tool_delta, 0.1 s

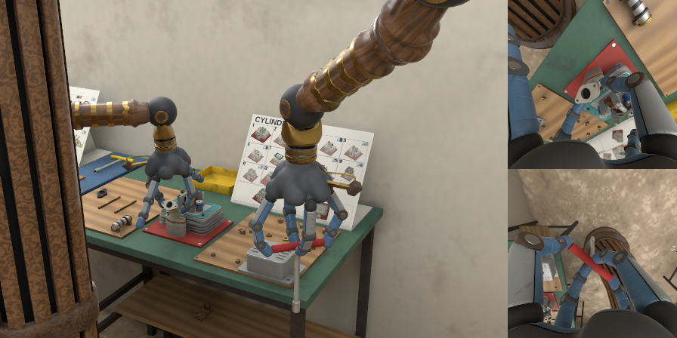R 87 568 1045, 0 100 0, -96 0 -28, 103, tips 0 -61 178, 14 0 178, 0 61 178, -13 0 178. L -230 714 1545, 5 100 9, -88 0 48, 50, tips 0 35 179, 146 0 157, 0 -35 179, -143 0 160. Base. Camera 807, 0 36 93, 100 0 0

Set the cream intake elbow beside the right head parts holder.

R500500500500500500485t501530491i466500474m503459486r532500477 L500500500500500500496t500496499i500500500m500502500r497500497 B500500500
